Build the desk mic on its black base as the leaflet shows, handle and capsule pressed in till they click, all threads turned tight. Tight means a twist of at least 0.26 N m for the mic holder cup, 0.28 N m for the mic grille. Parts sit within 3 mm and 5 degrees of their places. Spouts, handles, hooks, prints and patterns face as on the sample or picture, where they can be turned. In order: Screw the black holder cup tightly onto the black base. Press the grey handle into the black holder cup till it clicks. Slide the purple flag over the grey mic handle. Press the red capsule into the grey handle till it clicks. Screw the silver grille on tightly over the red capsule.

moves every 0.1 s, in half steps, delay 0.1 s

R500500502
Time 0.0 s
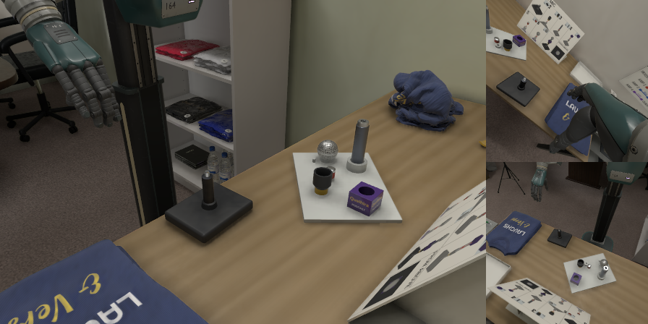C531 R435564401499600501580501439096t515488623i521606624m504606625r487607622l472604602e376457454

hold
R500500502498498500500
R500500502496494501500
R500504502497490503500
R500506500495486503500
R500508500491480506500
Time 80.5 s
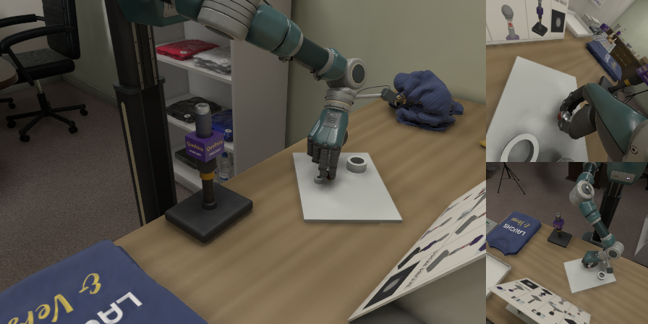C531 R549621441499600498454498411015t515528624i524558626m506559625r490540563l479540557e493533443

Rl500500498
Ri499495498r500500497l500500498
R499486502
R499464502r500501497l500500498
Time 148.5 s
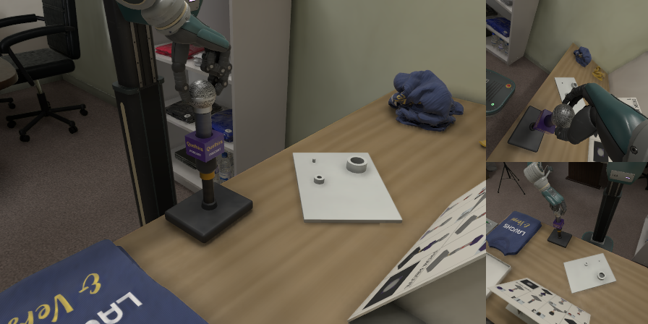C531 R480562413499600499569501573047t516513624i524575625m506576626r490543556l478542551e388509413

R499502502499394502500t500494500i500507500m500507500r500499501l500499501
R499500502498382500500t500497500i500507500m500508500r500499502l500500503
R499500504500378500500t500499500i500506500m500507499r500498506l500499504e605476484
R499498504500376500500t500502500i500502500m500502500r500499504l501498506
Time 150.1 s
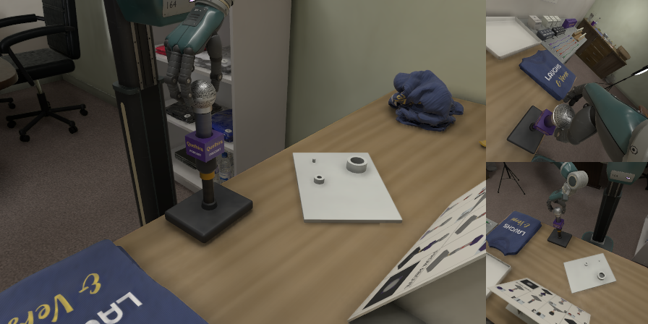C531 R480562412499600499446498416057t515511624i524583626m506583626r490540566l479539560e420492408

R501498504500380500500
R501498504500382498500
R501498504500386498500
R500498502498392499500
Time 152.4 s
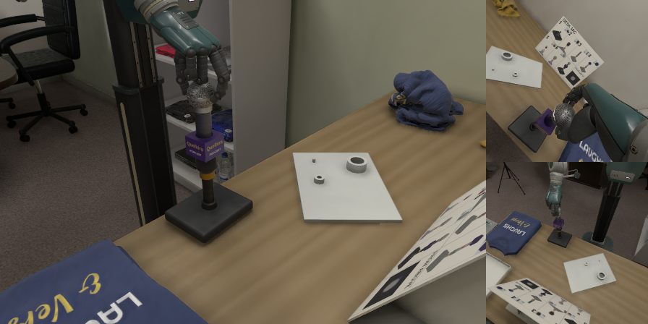C531 R481563413499600499586501449048t515514624i524577626m506577626r490540566l479539560e377516418

R501500504500542500500t501503499i500498499m500499499
R499500504500564500500t501510499i499497499m500498498r500500498l500501498
R497500505500588502500t502515498i499494499m500496498r500500497l500500497e572464466
R499500504500604502500m500494498l501500497
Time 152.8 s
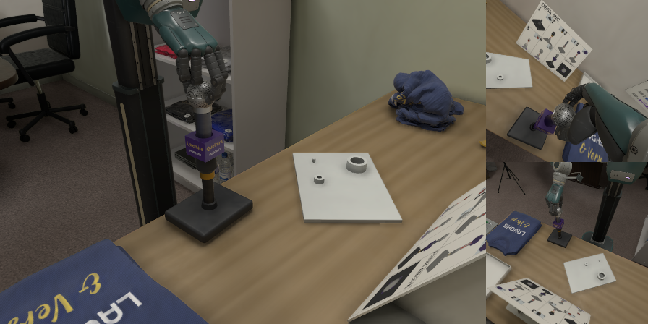C531 R481563413499600499568500426047t514515624i524576625m506576625r490540566l479539559e382512416

R501500504500614500500i499492499m500492499r500500497l501500497
R501500504500616500500t501512499r500500497e623446471
R499500502498616500500i499492499m500493499l500500498
R499500504499616502500r500500497l500500498e610460493
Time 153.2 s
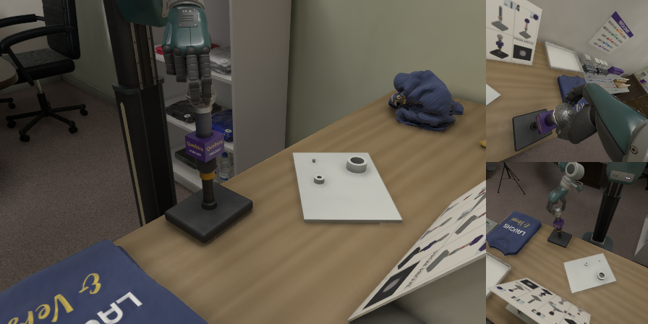C531 R481562413500600499498499400045t515516624i524576625m506576625r490540562l479539556e405502408

R499500504500616502500e592456504
R497500505502616501500t502513498r500501497l500501498e575450512
R497500505500616500500e556468511
R499500504500616500500
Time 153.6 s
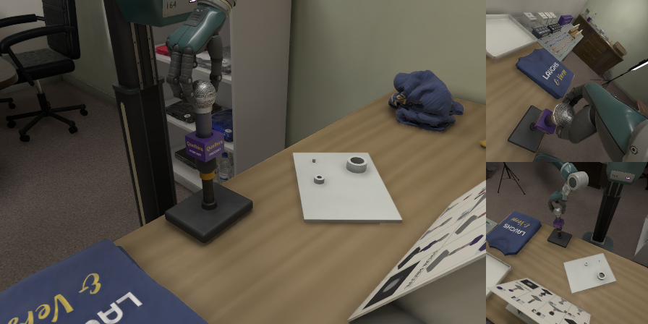C531 R480562413499600498426498433045t514516624i524576625m506575625r491540559l479540554e425493408

R499500502500616500500r499501498l500501498
R499500502500614500500e503514495
R499500504500614500500
R499500504500614500500r500502499l500501499
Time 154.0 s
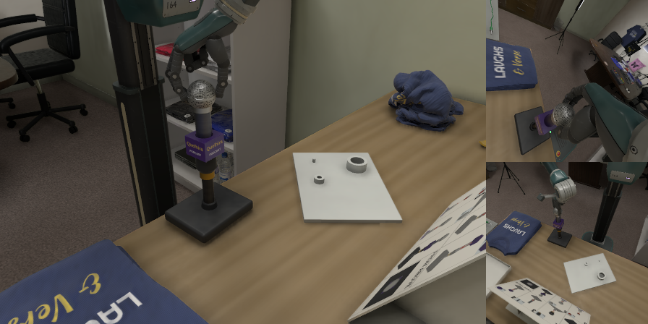C531 R480562413499600499400499508045t515516624i524575625m506575625r490541557l478541551e430493408

R499500504500614500500
R499500504500614500500
R499500504500614500500
R499500504500614500500
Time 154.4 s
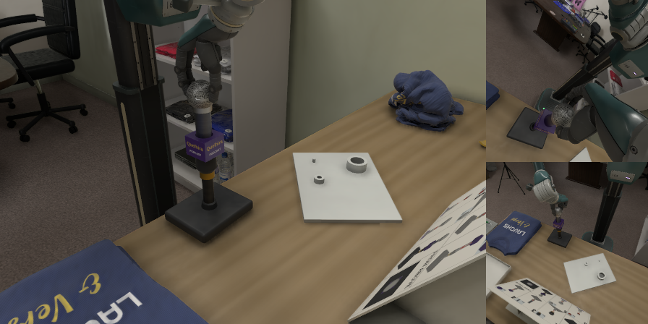C531 R480562413498600499437500578045t515515624i524575625m506575625r490543556l478542551e422497407

R499500504500614498500
R499500504500616498500
R499500504500616500500
R499500504500610500500
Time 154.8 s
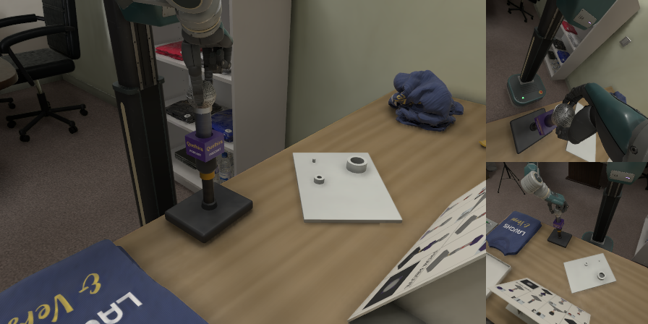C531 R480563413498600499514501599045t514515624i524575625m506575625r490543556l478542551e404502408

R501500504498594499500
R501500504498572499500
R500500506500540498500
hold
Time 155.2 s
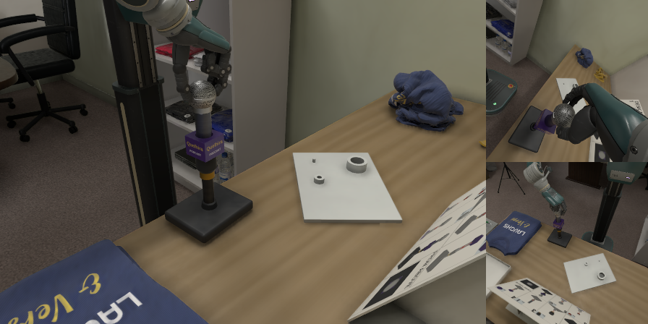C531 R480563413498600500573501568045t514515624i524575625m506575625r490543556l478542551e387509413

hold
hold
R499500504498496500500t502507499i500497499m500497499
R499500504498492500500t500501500i500501500m500500501
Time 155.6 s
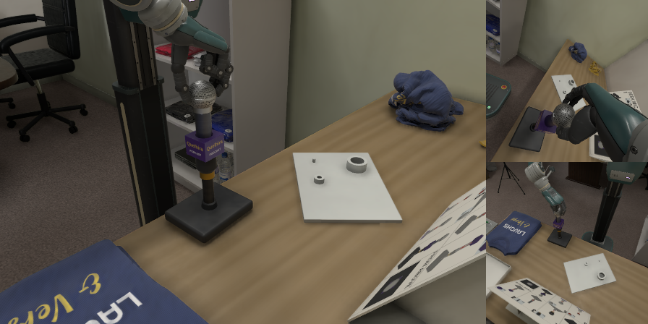C531 R480563413499600500577501563045t514515624i524575625m506575625r490543556l478542551e386510414

R499500504498482500500t500499500m500501500
R499498504500468500500t499499500i500502500m500502500
R499500504500442500500t500498500i500502500m500503499
R500500502500416500500t500497500i500503500m500503500
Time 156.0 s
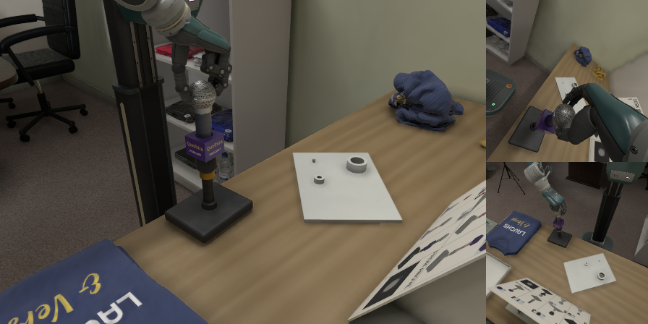C531 R480563414498600500569501573048t514513624i524576625m506577626r490543556l478542551e388509413

R500498502500394500500t500495500i500506500m500506500r500499504l500499503
R501498504500382500500t501498500i500505500e606468478
R499498504500376500500m500503500r500498507l501498506
R499496504498376500500t501501500l500499503
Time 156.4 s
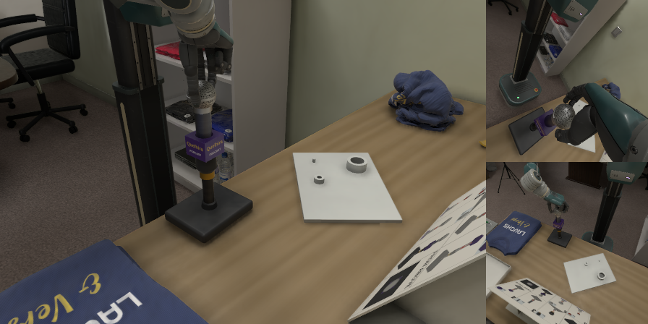C531 R480563414499600500506500600057t514510624i524582625m506582626r490542558l478541553e406503408

R499498502498376500500r500500504e586482497
R499498502498376500500r500500502l500500502
R496498501500376500500r500500502
R499498502498378500500e541472508
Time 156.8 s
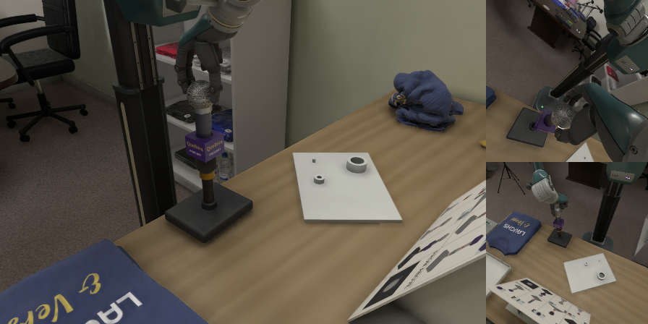C531 R480562413499600499427500568057t515510624i524583625m506583626r490541564l478540556e424499407

R498500500498378500500r500500502l500500502e528460512
R500498502498376500500r500499501
R499498502500376500500e489484505
R499498502500378500500l501499501
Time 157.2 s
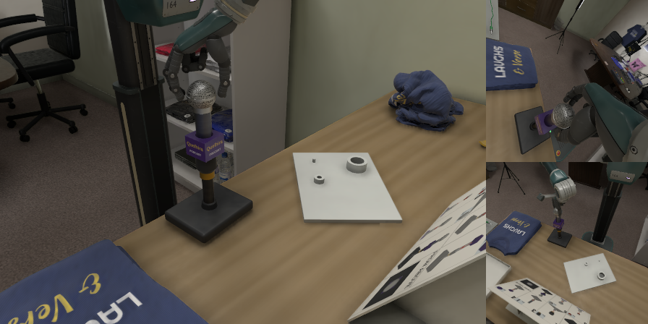C531 R480562413499600499401499487057t515511624i524583625m506583626r490541566l478540559e429493408

R499498502500378500500
R500500502500378500500e430502499
R503500503498376500500
R503498503498376500500
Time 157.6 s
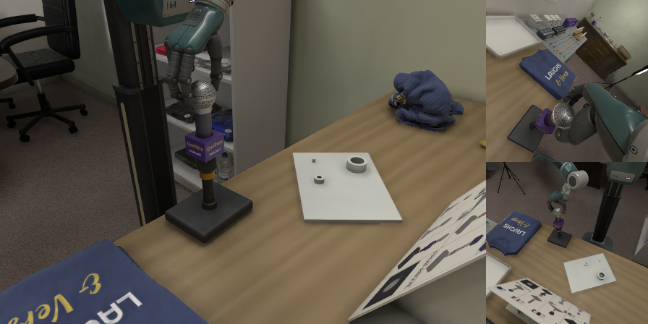C531 R480562413499600499446499416057t515511624i524583625m506583626r490540566l479539560e420493408

R501498504500380500500
R499500504500382498500
R501500504500388498500
R501498504500394498500
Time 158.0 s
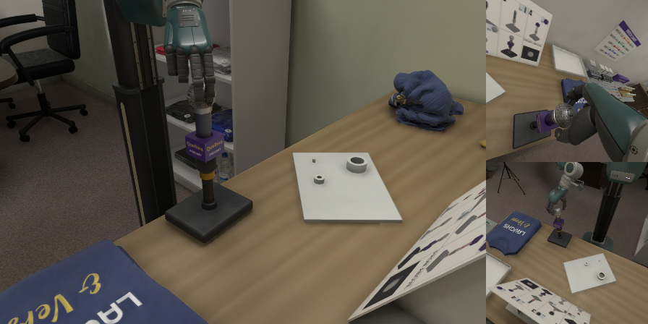C531 R481562413498600499529500404057t515511624i524583625m506583626r490540566l479539560e396502411

R502498501500406498500
R502498500500420498500
R500500500501446498500
R500500502501474498500
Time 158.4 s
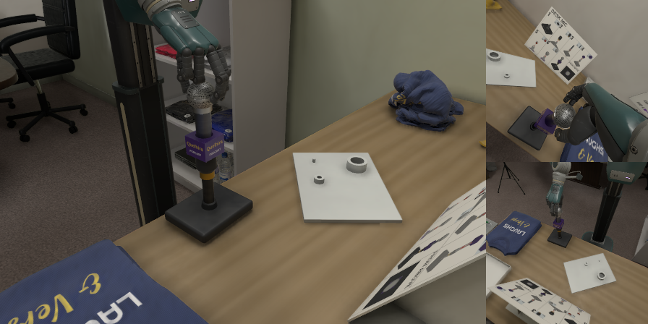C531 R481562413498600499583501444057t515511624i524583625m506583626r490540566l479539560e379514417

hold
R501498504500500500500
R499498502
hold
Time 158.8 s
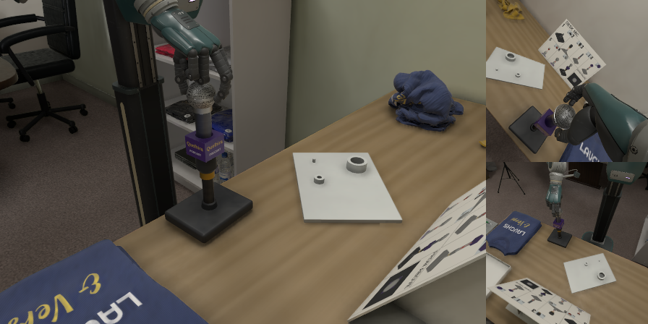C531 R481563413499600500589501454057t515511624i524583625m506583626r490540566l479539560e377516419

Rt500506500i500495500m500495500
R501500504500504500500
R501500504500506500500i500495500m500495500
R499500504500508500500t500504500i500495500m500495500
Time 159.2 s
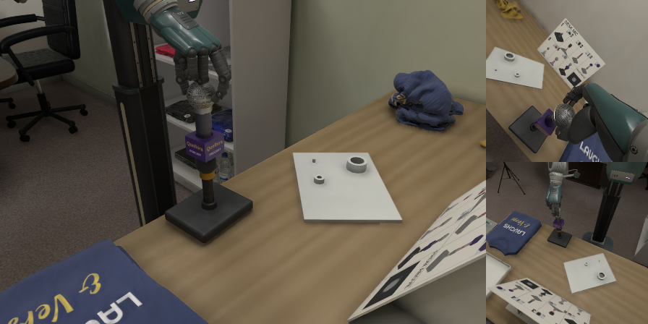C531 R481563413499600500588501452049t515515624i524579625m506579626r490540566l479539560e377516419

R499498502500512500500t501499500i500495500m500495500
R500498502500518500500i500495500m500499500
R501500504498534500500t501507500i499497500m500496499
R499500504499554502500t502524496i499491499m500490497r500501498l500500498
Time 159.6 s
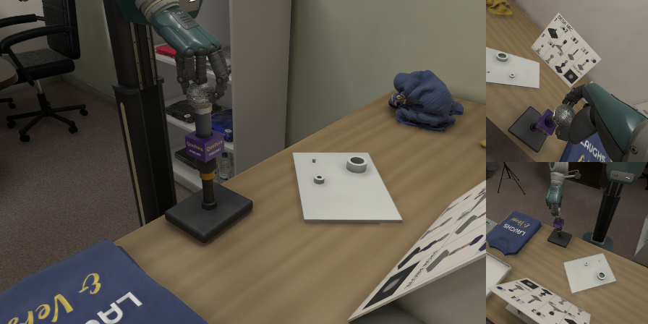C531 R481563413499600500582501443047t515514624i524574625m506577626r490540566l479539560e378515418

R499500502500576502500t503538489i498485496m500483494r500500497
R498500500500596500500t504539487i498481495m499480493l501500497e588460464
R498500500500612500500t503539486i497479494m499477492r500500497
R499502502500618500500r500500497l501501497e628452466
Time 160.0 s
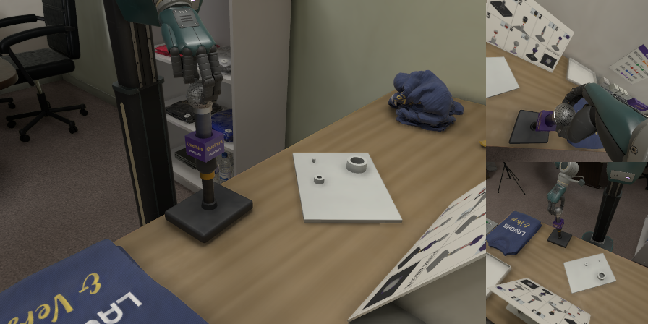C531 R481562413499600499538499407042t515519624i524575625m506576625r490540563l479539557e389508412

R498502500500622502500r500500497
R497502503500622502500r500500497l500500498e619456491
R497502503500622502500r500500497l500500498e601452501
R495502503500622502500e585446512
